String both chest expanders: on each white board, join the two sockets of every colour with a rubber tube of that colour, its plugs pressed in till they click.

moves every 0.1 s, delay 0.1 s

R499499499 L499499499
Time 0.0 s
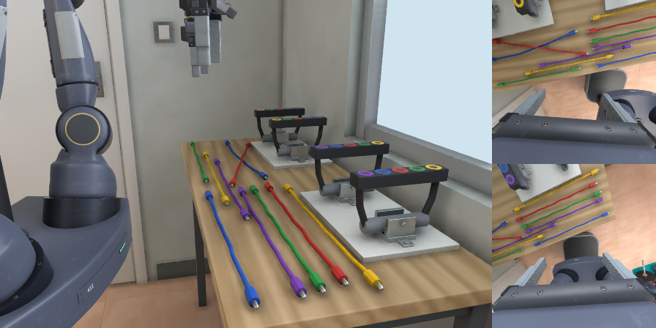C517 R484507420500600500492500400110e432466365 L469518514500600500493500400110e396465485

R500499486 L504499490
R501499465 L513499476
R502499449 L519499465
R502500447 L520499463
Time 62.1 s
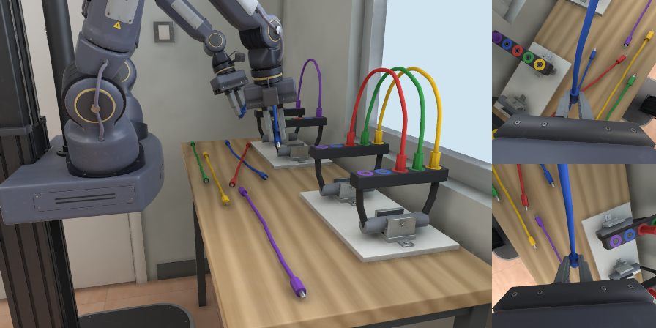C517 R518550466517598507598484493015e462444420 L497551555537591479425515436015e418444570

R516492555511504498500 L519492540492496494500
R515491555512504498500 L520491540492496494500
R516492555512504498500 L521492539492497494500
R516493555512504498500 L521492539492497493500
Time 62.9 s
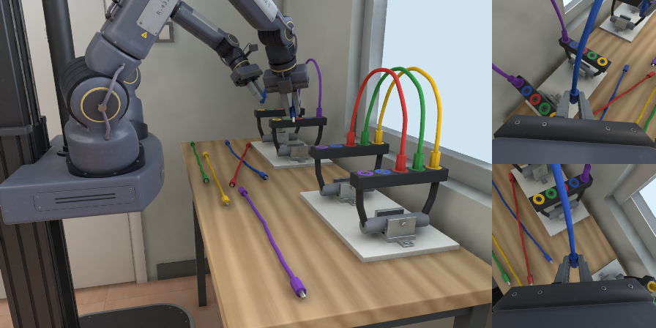C517 R533544515525590537595484475015e478452438 L516544589554576463434511425015e422457587

R517495553516506497500 L523494531492496494500
R518496552517506497500 L524495528492496494500
R517496547517506497500 L523496523492496494500
R516497542516507497500 L521497518493496494500
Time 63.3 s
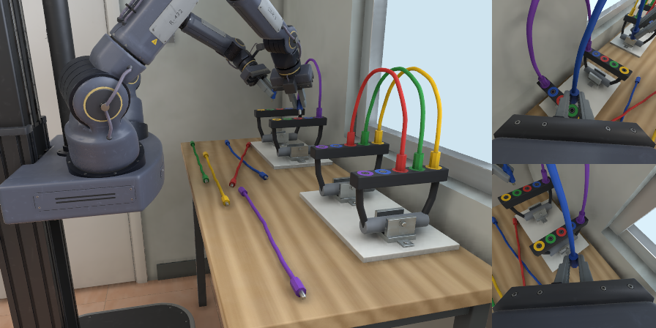C517 R541542538532578553592488463015e483459449 L526542603562566458440507421015e427467596

R514497535516507497500 L519497512494497494500
R513498532517507497500 L519498508494497494500
R512499528518507497500 L519499502493497495500
R511500523517506497500 L517499497494497495500
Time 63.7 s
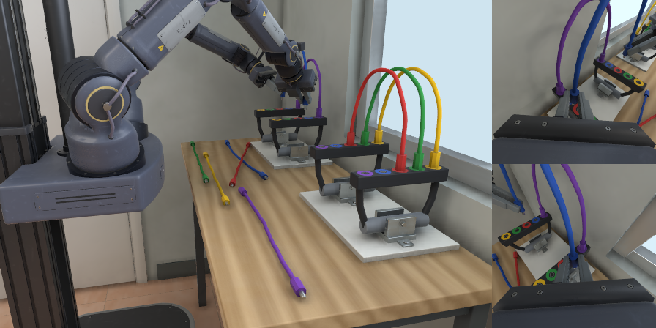C517 R547542555541562567587494452015e487465458 L535542610570556455444503417015e432476601

R507500512510504498500 L510499496496498497500
R502499503504502499500
hold
hold
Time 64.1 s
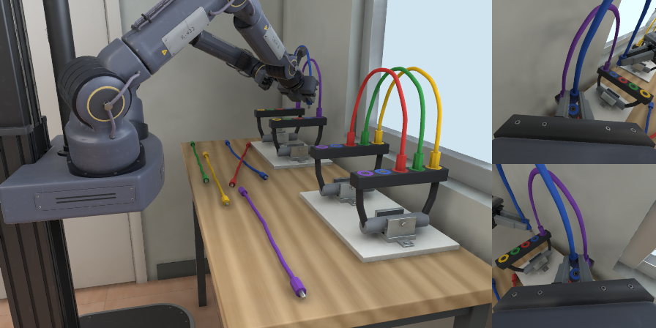C517 R551542562547550573584500446015e488469463 L540542609573550453446500416015e434480602

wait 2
R499499498 L499498497
R499499497
L500498497
hold
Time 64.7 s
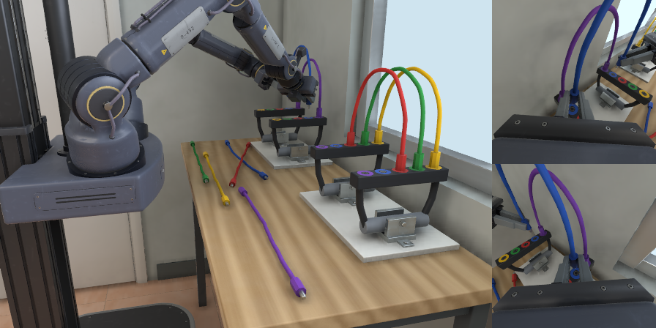C517 R551542561547550573584500446015e488469463 L540542609573550453446500416015e434480602

hold
hold
R499507499501500499500 L499508499499500498500
R500514499501500498500 L498516500498500497500
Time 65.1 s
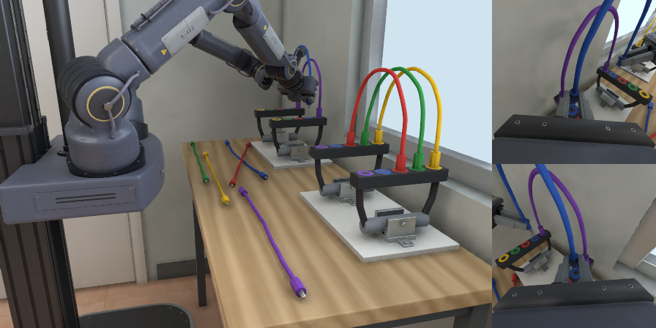C517 R551542561547550573584500446015e488469463 L540542609573550453446500416015e434480602

R500516500 L498518500
R499513499 L499513499
R499511498 L499511498
R499512498 L499512499
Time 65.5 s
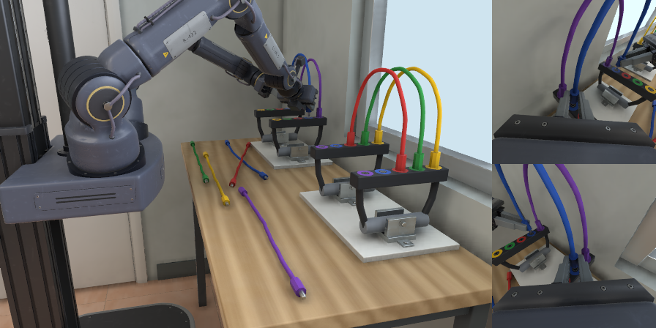C517 R551549561548549573584499446015e490472465 L540549609574547452446500416015e434485605

R499517499499500502500 L499517499501500501500
R499524499498500503500 L500524499501500503500
R499527499497499504500 L500526499501500504500
R499529499 L499529499
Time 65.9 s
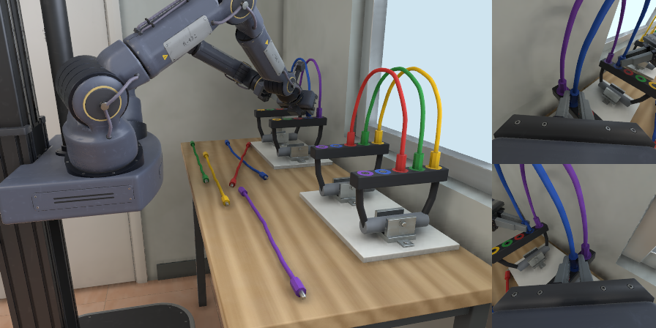C517 R551552561548547574584500446015e492475466 L540553609575547453446501416015e435488606

R499530499495500505500 L499526499
R499526499 L499525499
R499516499496500503500 L499517499501500504500
R499507499497500501500 L500507499501500503500
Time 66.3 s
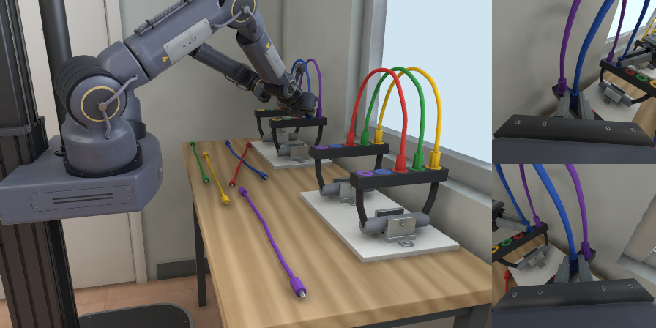C517 R551553561548547574584500446015e493477465 L540553609575546453447501415015e435489606

R499501499498500500500 L500502499
R499497499 L500498499501500501500
R500496499 L500497499
hold
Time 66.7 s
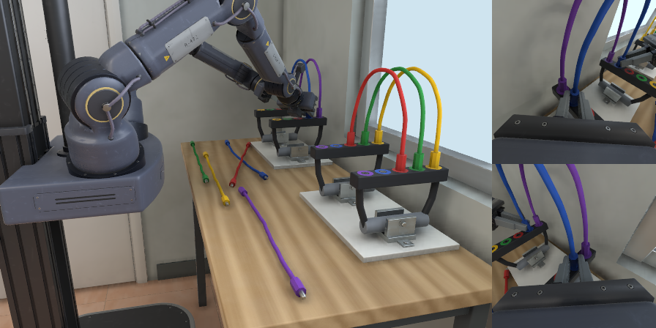C517 R551553561547549573584500446015e491475465 L540553609574547453446500416015e434488606

L499496499500500500500
hold
hold
R499498498500500500500 L499498498
hold
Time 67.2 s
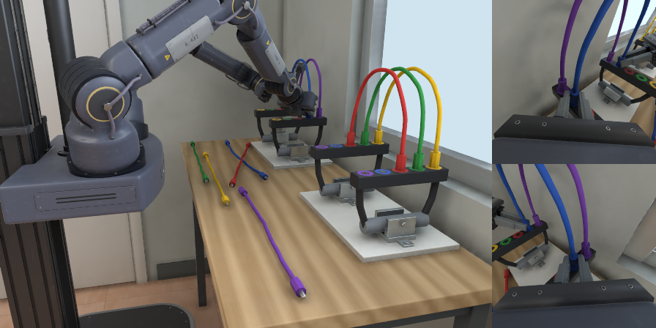C517 R551553561547549573584500446015e491474465 L540553609574548453446500416015e434487606

hold
hold
R499498499500500500512 L499498499500500500512
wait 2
L498499499
R498501498500500500500
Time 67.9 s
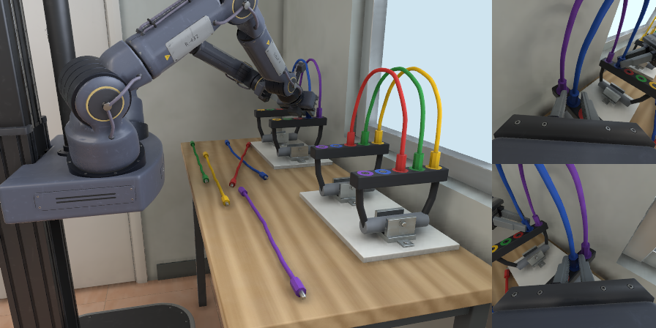C517 R551552561547549573584500446025e491474465 L540552609574548453446500416027e434487606

hold
R498501498
R496496494 L494495502
R492490488500500499513 L488491506501500500513
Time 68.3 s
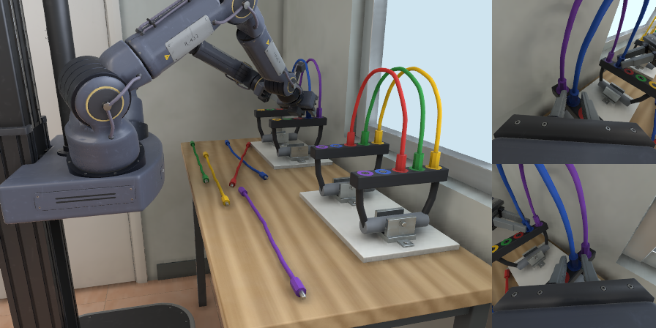C517 R551553561547549573584500446027e491474465 L540553609574548453446500416027e434487606

R490490486497499500500 L475489506505503502500
R490495488494498502500 L463490503511506505500
R489499488491498503500 L458490501515508506500
R486502487490498504500 L459492498515509507500
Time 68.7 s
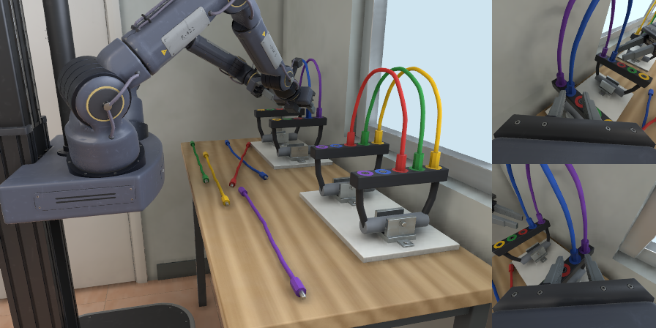C517 R547550556546553572585498447040e489469462 L530549611571553454443504418038e428480604

R484503485489498504500 L463494495515509508500
R481505483489497504500 L466494493515509508500
R479506482489497504500 L469495491515509507500
R477508481488497504500 L470496489515509507500
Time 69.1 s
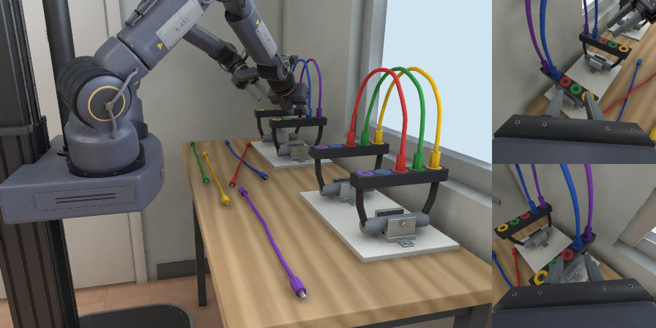C517 R541551551540566564587495451040e484463461 L514546610559570459432515428040e422467597

R475509481487497504500 L474498487515509507500
R473510479487497505500 L476499486515509508500
R472511478487497505500 L478501484515509508500
R473511478486497505500 L481501484515509507500
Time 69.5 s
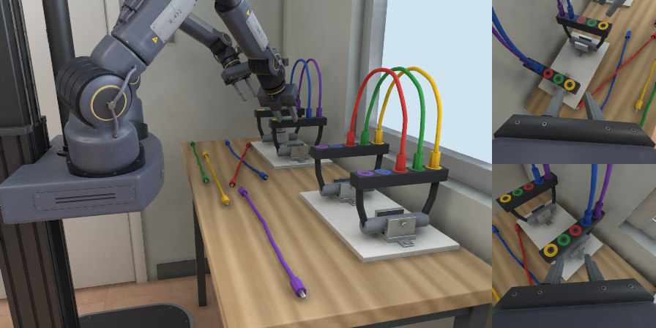C517 R530555543533579552589492456040e479458461 L503546606546584470421522442040e418457589

R471512478486497505500 L483503483515509507500
R470513477485497505500 L485505483515508508500
R471514478485496505500 L488508483515508508500
R472514479485496506500 L490509483515509507500
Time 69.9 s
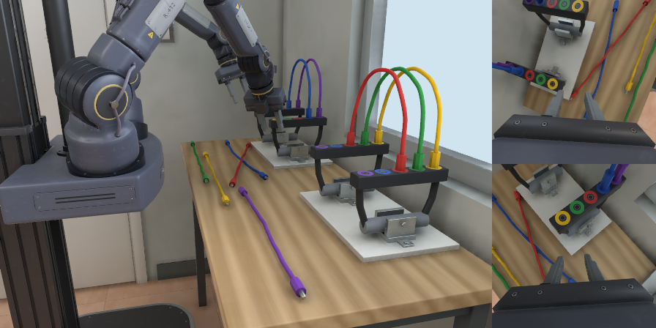C517 R518561533524590536592490462040e473455463 L496548599533593485413524458040e416450581

R472514478484496506500 L493510484515509507500
R473513478484496506500 L494512485515508507500
R474514479483496506500 L496515485515508507500
R475514480483496506500 L498517486515509507500
